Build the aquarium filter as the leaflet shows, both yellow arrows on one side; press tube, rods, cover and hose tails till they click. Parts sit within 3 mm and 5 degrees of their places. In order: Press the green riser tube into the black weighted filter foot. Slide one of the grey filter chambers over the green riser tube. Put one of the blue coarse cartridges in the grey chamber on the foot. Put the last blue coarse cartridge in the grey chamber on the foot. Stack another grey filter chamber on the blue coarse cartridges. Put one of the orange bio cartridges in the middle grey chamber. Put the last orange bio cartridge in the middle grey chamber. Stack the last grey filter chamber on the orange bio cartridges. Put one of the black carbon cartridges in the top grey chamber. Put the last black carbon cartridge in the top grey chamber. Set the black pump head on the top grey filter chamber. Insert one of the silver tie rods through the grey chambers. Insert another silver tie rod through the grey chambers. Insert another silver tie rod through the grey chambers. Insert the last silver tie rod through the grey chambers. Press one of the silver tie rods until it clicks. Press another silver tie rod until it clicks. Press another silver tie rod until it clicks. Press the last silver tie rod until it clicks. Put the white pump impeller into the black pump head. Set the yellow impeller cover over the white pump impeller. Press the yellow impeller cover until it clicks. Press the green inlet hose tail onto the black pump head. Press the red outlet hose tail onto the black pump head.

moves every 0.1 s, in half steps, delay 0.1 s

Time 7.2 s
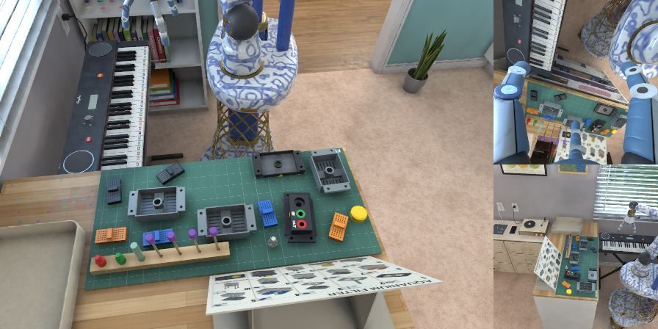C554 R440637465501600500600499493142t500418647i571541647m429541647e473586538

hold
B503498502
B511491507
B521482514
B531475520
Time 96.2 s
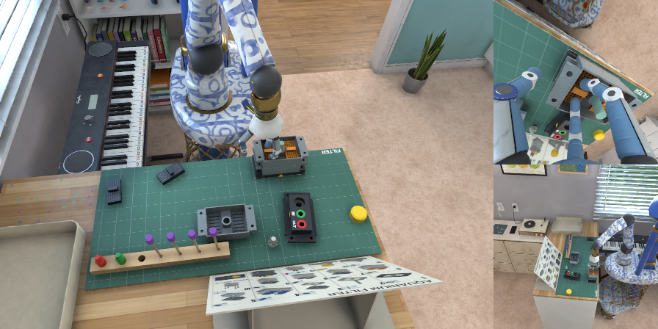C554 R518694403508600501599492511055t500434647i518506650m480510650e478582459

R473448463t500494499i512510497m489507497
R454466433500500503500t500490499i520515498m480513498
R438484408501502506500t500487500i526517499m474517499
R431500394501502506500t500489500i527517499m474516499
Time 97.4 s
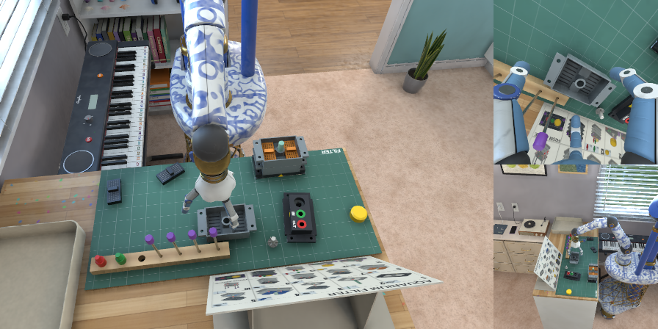C554 R483696353501600501600499510125t500419647i556532646m444533647e479596424

R498518496t500504500
R500510500499500502500t500504500
R500506500t500504500
Rt500504500
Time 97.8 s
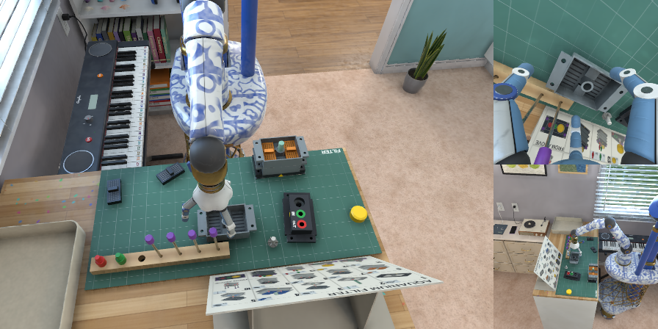C554 R482700352501600500600499510121t500425647i556532646m444533647e479597423

Rt500504500
Rt500504500
Rt500504500
R502502501t500504500
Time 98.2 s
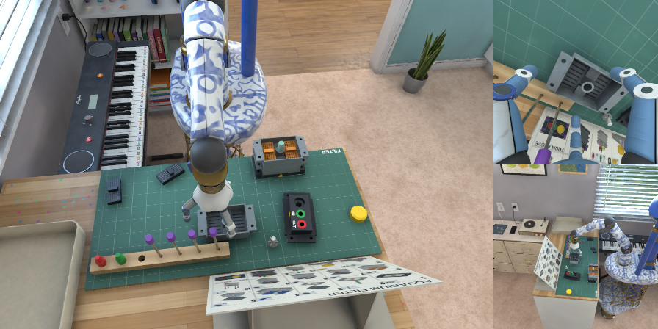C554 R482700352500600500600500510117t500430647i556532646m444533647e479597423

R502518501t500504500
R502532501
R499532502
R499524502498500499500
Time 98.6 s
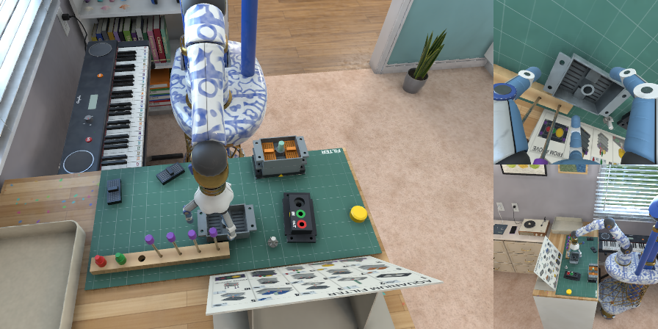C554 R483704352500600500600500510114t500434647i556532646m444533647e480598421

R500518500
R500514500
R500510500
hold
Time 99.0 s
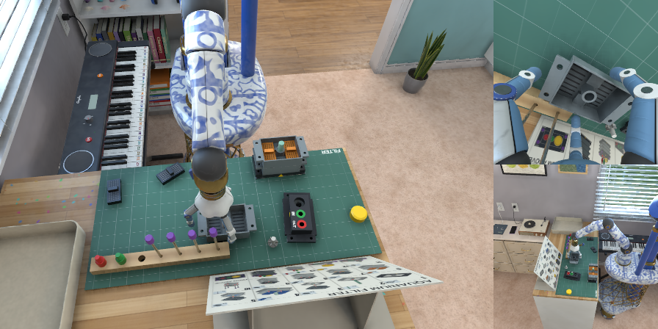C554 R482708352501600500600499510114t500435647i556532646m444533647e480599419

hold
hold
Rt500504500i495497500m504497500
hold
Rt500504500i495497500m505497500
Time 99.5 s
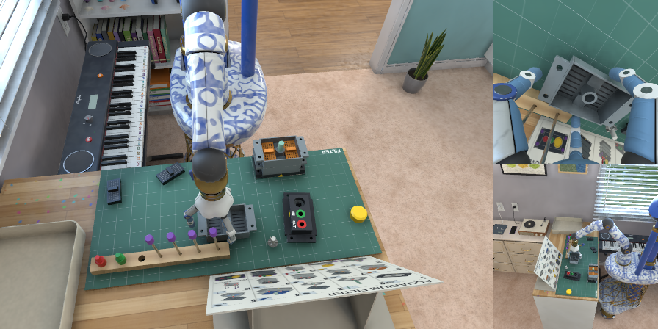C554 R482709352501600500600499510108t500438647i553530646m447531646e480599419

Ri495497500m505498500
Rt500502500i495497500m505498500
Rt500503500i499500500m505497500
Rt500504500m500499500
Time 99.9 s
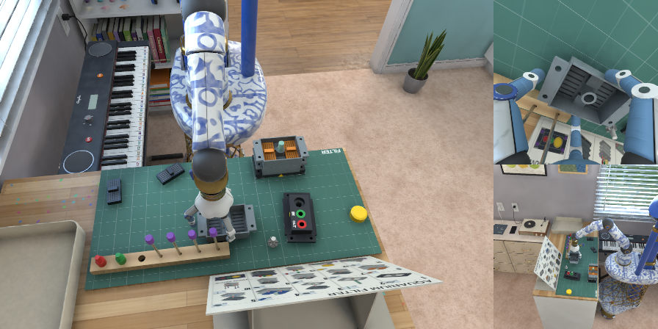C554 R482709352501600500600499510100t500440647i550528646m451529646e480599419

Rt500504500
Rt500504500
Rt500502500i494497500m506497500
Rt500508500i485492500m515492500
Rt500514499i478487498m522488497
R500486500t500516499i477488498m523488497
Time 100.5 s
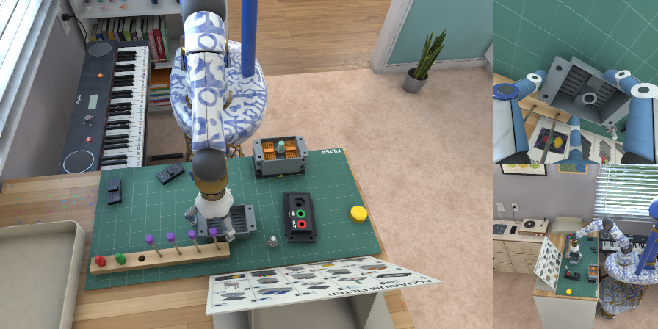C554 R482709352501600500600499510095t500444647i549527646m452526647e480599419

R499460502t500515499m522489497
R508430512m522490497
R520406529
R539402551
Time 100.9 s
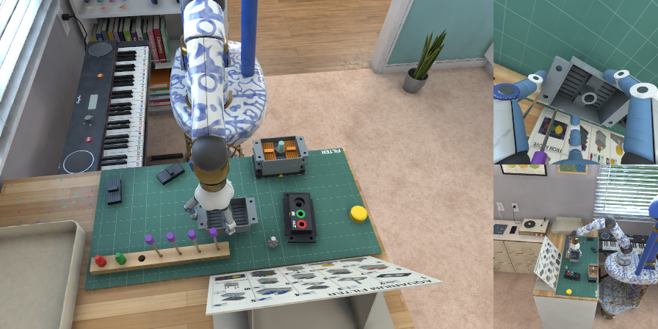C554 R485695355501600499600499510092t500447647i549526646m452525646e479594427

R554412573
R567428589t500511499i477491497m523491497
R573444598
R577458602
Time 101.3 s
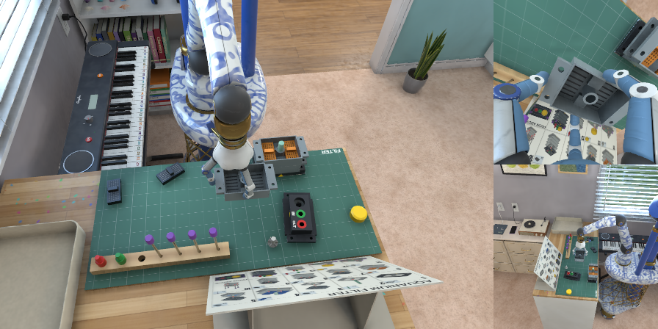C554 R498679373501600499600499510092t500448647i549526646m452525646e479585447

R579466606503498500500
R579472603i476491497m524492497
R574480600
R563494585
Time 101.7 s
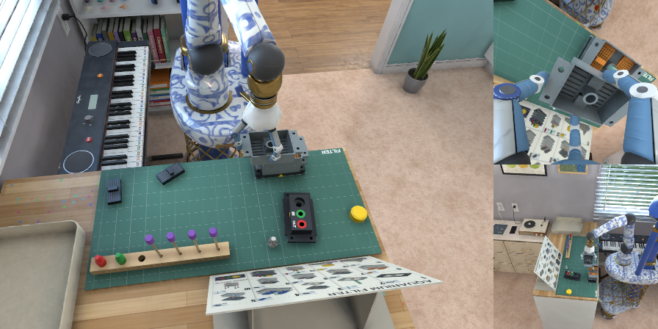C554 R515673395501600499599499510092t500448647i549526646m452526646e477582462

R545512559
R526520531i476492497
R510520513
R502514504
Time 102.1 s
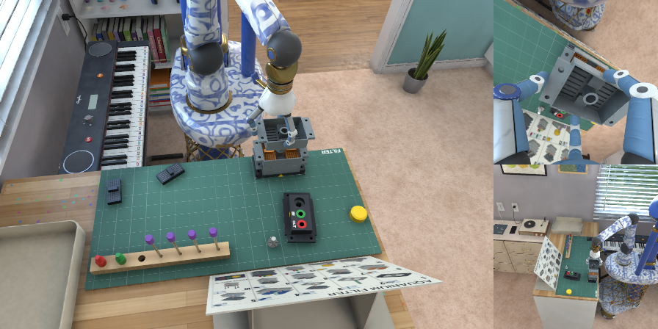C554 R522676403501600500599499510092t500448647i549526646m452526646e477582464

R500508500i475493497m525493497
hold
R500500500
R500500500
hold
Ri476493497m525494497
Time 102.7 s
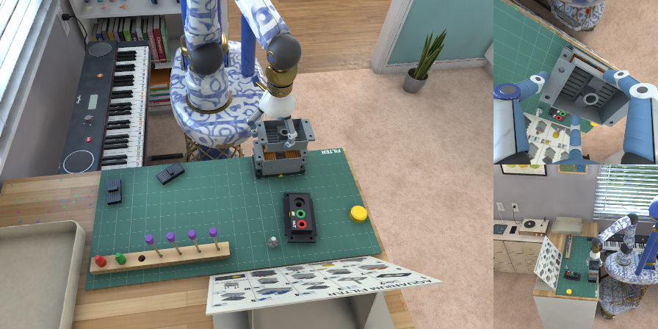C554 R522678403501600500599499510092t500448647i548527646m452526646e477582464

R497504500500500497500
R492512501501498496500
R490518500
R496522499
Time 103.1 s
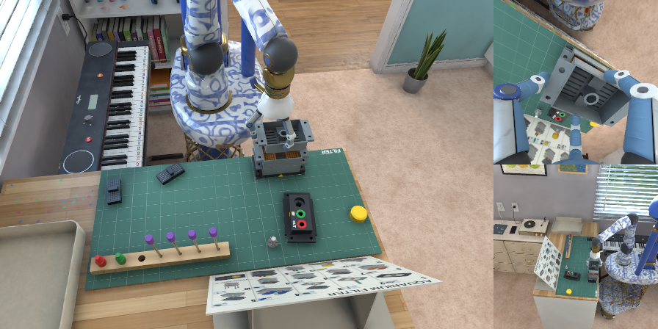C554 R520680403503600501599497511092t500449647i549527646m453527646e477582463

R500526500
R500528500t500508499i475494497
R500528500
R500522500
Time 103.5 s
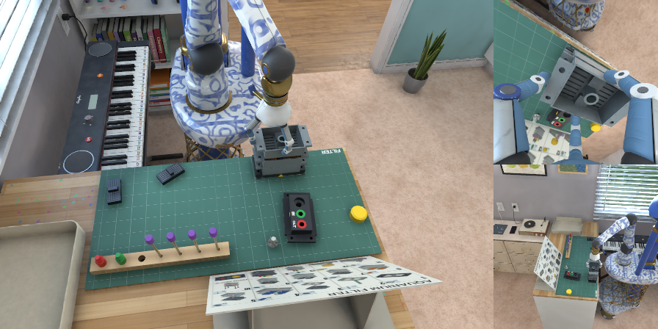C554 R520686403503600501599497511092t500449646i549528646m453527647e479582461

R499514502t500508500
Rm525494497
hold
R500500500
Rt500507499
Rt500487499i507504500m493504500
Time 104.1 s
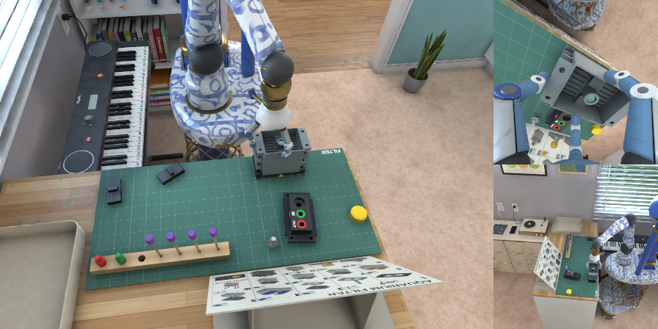C554 R520688403503600500599497511092t500449647i548528646m452527646e479582460

Rt500486499i509505499m491505499
Rt500486499i510506499m490506499
Ri506504499m494504499
R500500500t500501500i499500500m500500501
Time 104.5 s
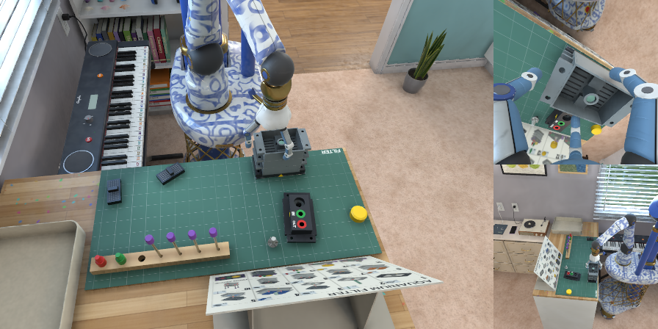C554 R520688403503600501599497511116t500434646i558533646m443533646e479582460

Rt500504501i496498501m503498501
hold
Rm502499500
Rt500501500
Rm501500500
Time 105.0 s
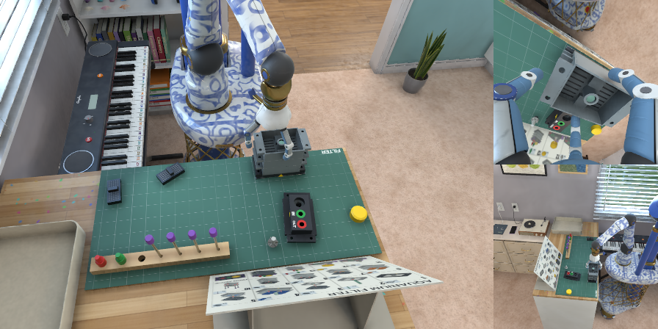C554 R520688403503600501599497511108t500438647i554531647m446531647e479582460

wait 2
R497476500t500502500i498499500m502499500
R491454498500502500500t500507500i493496500m507496500
R466448498500506500500t500511500i490494500m510494500
R435456495500514500500t500509500i490494500m510494500
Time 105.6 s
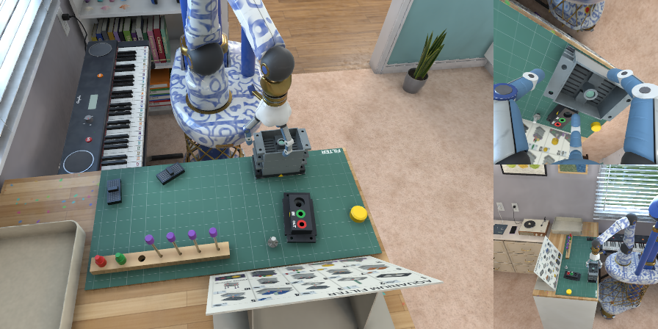C554 R519682403503600500599497510099t500443647i550529647m450529647e476582465

R402474491500528500500t500506500i490494500m510494500
R381494490502542501500t500504500i490494500m510494500
R373510489500552503500t500505500i490494500m510494500
R373518489500558503500t500508500i490494500m510494500
